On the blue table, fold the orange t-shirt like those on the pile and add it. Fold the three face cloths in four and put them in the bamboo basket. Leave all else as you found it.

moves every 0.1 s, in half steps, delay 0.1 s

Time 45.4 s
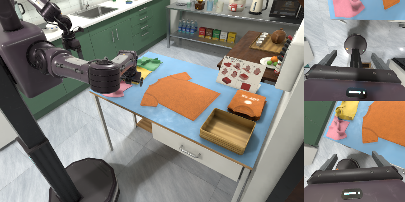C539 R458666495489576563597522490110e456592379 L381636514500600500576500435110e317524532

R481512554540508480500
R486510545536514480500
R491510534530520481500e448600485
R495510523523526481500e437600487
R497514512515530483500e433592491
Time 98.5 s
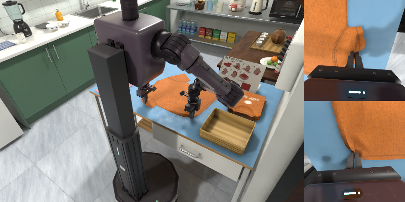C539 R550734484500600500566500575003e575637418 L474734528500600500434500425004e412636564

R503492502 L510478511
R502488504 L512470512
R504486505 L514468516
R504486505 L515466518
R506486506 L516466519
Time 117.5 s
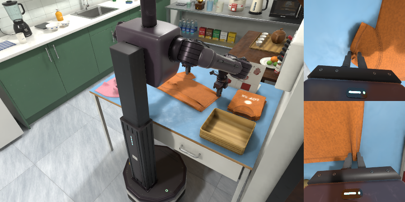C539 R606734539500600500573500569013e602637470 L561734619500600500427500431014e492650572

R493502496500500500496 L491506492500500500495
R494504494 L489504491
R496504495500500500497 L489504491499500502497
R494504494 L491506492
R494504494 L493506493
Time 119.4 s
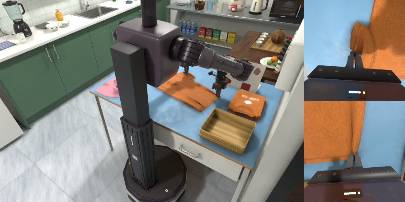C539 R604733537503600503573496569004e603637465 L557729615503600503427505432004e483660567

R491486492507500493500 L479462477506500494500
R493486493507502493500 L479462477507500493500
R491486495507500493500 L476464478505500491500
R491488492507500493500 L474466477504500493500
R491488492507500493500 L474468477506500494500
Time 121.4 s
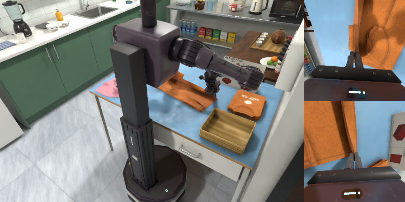C539 R595726528530591528566459562004e604635442 L528709588530591529434542437004e443679533

R489508491508500491500 L470530472505502491500
R491508492508500491500 L472530473506502490500
R491506492509500494500 L474530474508500491500
R491506492509500494500 L473532476508500491500
R492508490508500491500 L474532477508500491500
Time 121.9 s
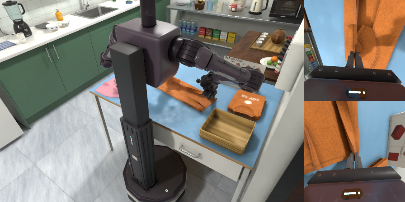C539 R592728526538586535563448558004e604634438 L519718580538586535437551441004e410657562

R491508492508498491500 L475534480508500491500
R491506492508500491500 L476534483508500491500
R494506491507500493500 L479530485508500491500
R494506494506500494500 L484524488507500493500
R498504496505500496500 L487518490505498496500
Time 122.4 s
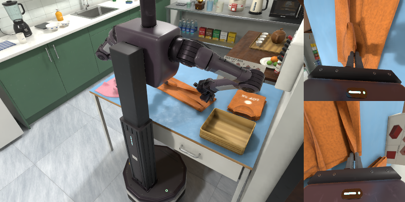C539 R590730524544580540558440555004e604634438 L514727575544580541441560445004e407651566

R498502496505500496500 L493512493504498498500
L495506497
hold
R498500499
hold
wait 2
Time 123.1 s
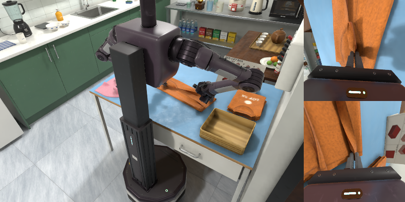C539 R590731524545579542557438554004e604634439 L512729574544579542442561446004e407652566

L501500498
L504502500
hold
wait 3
R501498498500500500510 L498496499500500500510
R501494498500500500524 L498494499500500500524
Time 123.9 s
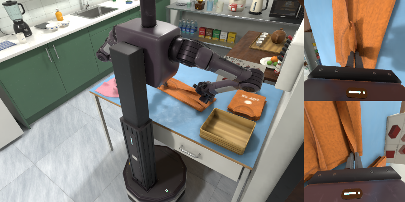C539 R590731524545579542557438554004e604634439 L513729574544579542442561446004e408652566

R498492499 L498494499
R498492499 L499492497
R498492499 L499492497
R498492499 L498494499
R497492498 L497494498
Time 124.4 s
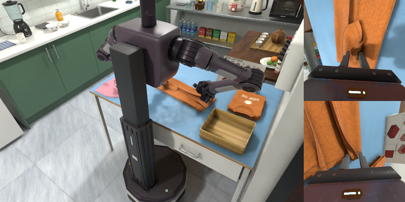C539 R590729524545579542558439554028e604633438 L513728574544579542442561446028e407652566

R495492497 L496490495
R491488492 L491486492
R488480488 L487480490
R484472483 L483474485
R481468481 L482468480
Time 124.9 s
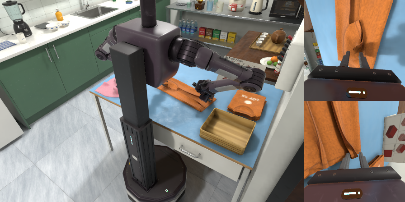C539 R588726522545579542558439554028e604631436 L511724573544579542442561446028e405649567

R481468481 L481468481
R482472484 L484472483
R489484491 L489484491
hold
hold
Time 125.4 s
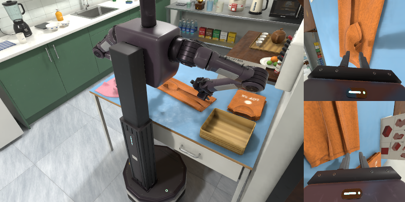C539 R585719518545579542558439554028e604629433 L507718569544579542442561446028e403646567

hold
hold
L499498497
Re494508491
Re486518477
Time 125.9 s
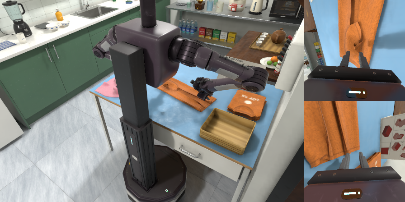C539 R585719519545579542558438554028e604630432 L508718569544579542442561446028e403646567

Re481524474
Re479524473
Re478526475
Re478524475
Re477524476
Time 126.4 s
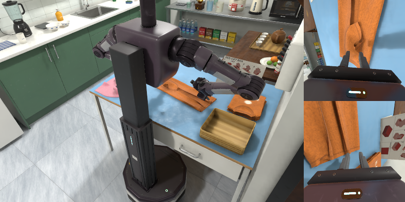C539 R585719518545579542558439554028e598636425 L508718569544579542442561446028e403646567

Re476524478
Re473526479
Re471526478
Re469526478
Re466528479
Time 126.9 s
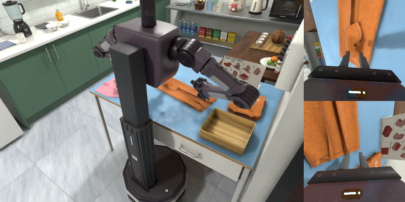C539 R585719518545579542558439554028e591643419 L508718569544579542442561446028e403646567

Re463528480
R497498501e460530480
Re458530481
Re453530481
Re448530482
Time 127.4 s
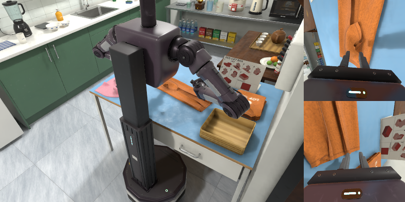C539 R584719519545579542558439554028e582649414 L508718569544579542442561446028e403646567

Re442532483
Re447528486
R499500497
hold
hold
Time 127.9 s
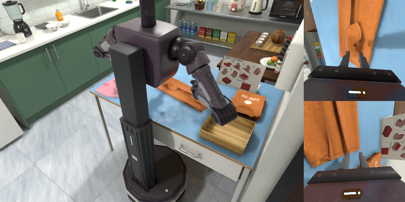C539 R584719518545579542558439554028e569656410 L508718569544579542442561446028e403646567

hold
hold
Le495502492
Le486510473
Le481518455
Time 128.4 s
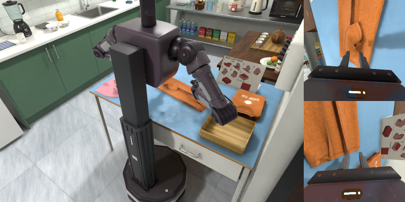C539 R585719518545579542558439554028e570656410 L508718569544579542442561446028e403646566

Le481520446
Le483520440
Le485520437
Le487520431
Le491522424
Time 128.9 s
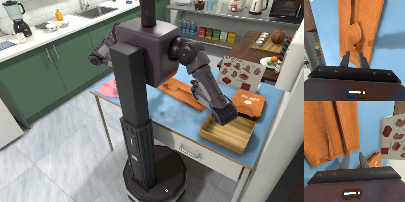C539 R585719518545579542558439554028e570656410 L508718569544579542442561446028e398653548

L501498498e496522420
Le500518416
Le505514412
L497500501e507516401
Le508516397
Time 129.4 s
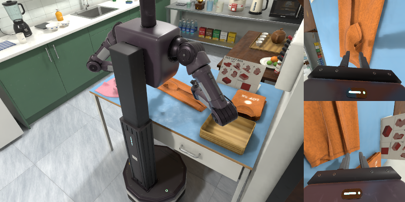C539 R585719519545579542558439554028e570656410 L508718569545579542442561446028e398657529

hold
hold
hold
R497498501500500500505 L499500502498500499505
R491498504496500502500 L499500506496500502500
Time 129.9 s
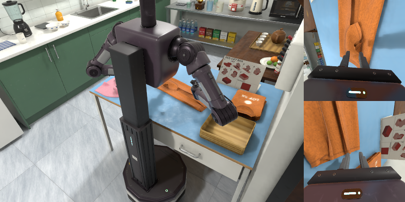C539 R585719518545579542558439554028e570656410 L508718569544579542442561446028e399657524

R482500506493500507515 L495500511494500506515
R474500508491500511500 L496500518489500510500
R468500511487500513517 L497500524487500513521
R467502512485500517500 L497502528486500515500
R467504512485500517511 L497504528485500517511
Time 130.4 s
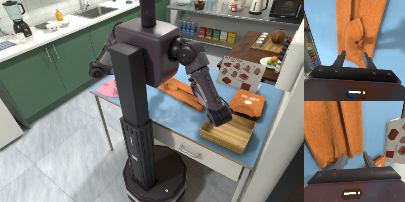C539 R578720521536587533564451560055e562663414 L507718575536587534437549440055e404662522

R469506509484500518500 L496504526484500518500
R474508508484500518512 L498508522484500518512
R475510506482500517500 L501510522482500517500
R480510506483500516511 L503510521482500517512
R487512506485500517500 L506512518483502516500
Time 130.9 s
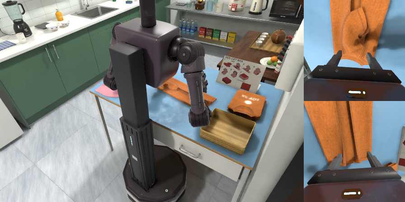C539 R571722524521596519570472566089e544673425 L507721582520596519431528434090e434675509

R489514503484500518506 L507514516485500517505
R490518501484500518500 L509518512484500518500
R496522500483500516500 L509524512485500517500
R498528499487500513500 L508530510487500513500
R498530499490500513500 L506534506490500513500
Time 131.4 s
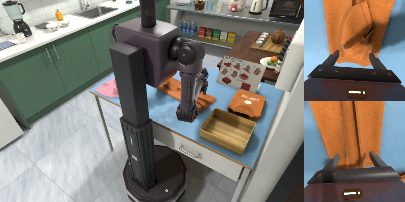C539 R569728525505600505573493568095e532678438 L510727586506600504427507431095e449679516

R497524498492500509500 L503530502492500509500
R498516499494500506500 L502520501494500506500
R499508497 L500508500
L501502498
R499500497
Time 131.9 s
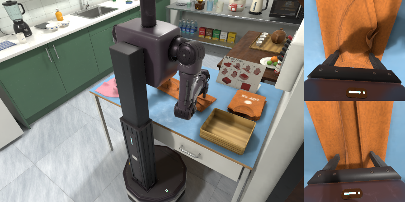C539 R569732524500600500573500569095e531678442 L511732587500600500427500431095e451679521

hold
hold
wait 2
R503498499
hold
hold
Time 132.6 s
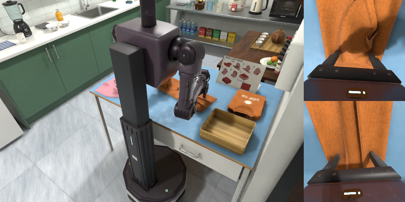C539 R570732525500600500573500568095e531679443 L511732587501600500427500431095e451679521

R498500499
hold
R498500499 L498500499
R498502499 L498502499
R498504499 L498502499502500501500
R499504497
R499504497 L498502499
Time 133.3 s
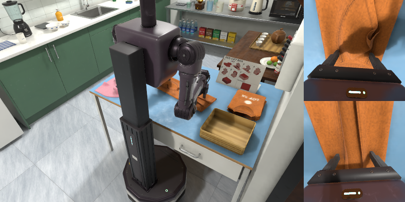C539 R570733525500600500573500568095e531679443 L511733587500600500427500431095e450679521

R498504499498498499500
R496504495498502499500 L503500499500502500500
R491504488500508500500 L508500503500506500500
R484504481500512500500 L516500508500512500500
R478504475500516500500 L523500512500518500500
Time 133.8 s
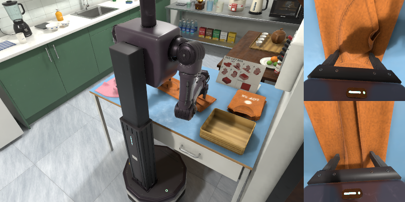C539 R569733523500600500575500566095e531678441 L512733587500600500425500434095e451679522

R476504471500522500500 L529500513500522500500
R471504470500526500500 L535500515500526500500
R468504471500528500500 L537502516500528500500
R467504473499528502500 L538502514500526500500
R466504475499526502500 L539500513500526500500
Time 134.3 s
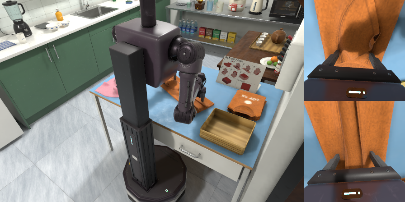C539 R561733516500600500589500545095e529676431 L522733592500600500411500455095e459679531

R465504476500526500500 L540502511500528500500
R464504478498528499500 L542502507501528498500
R464504478498528499500 L543502506501526498500
R462504481500528500500 L545502504500526500500
R463502484499528502500 L543502503500526500500
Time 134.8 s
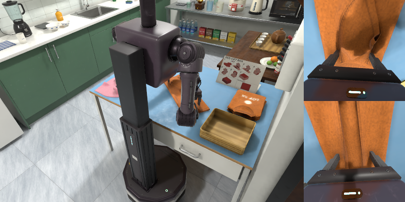C539 R552733511501600500598499521095e532673423 L534733595500600500402500479095e466677540

R463504487499528502500 L543502499498528499500
R462504489500526500500 L544502497498528499500
R461502490500526500500 L545502495500526500500
R462502493500528500500 L545502492501526498500
R460502496500528500500 L544502490501528498500
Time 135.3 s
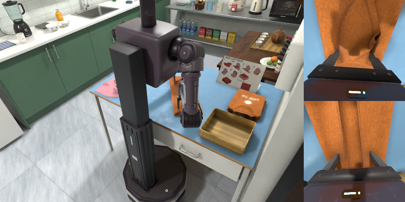C539 R542733509500600500600500495095e537672420 L546733594500600500400500505095e474674547

R461502499500528500500 L544502490500528500500
R462502500499528502500 L543502487500526500500
R461504502499526502500 L543502484498526499500
R462502505500526500500 L544502482498528499500
R464502506500528500500 L543502480500528500500
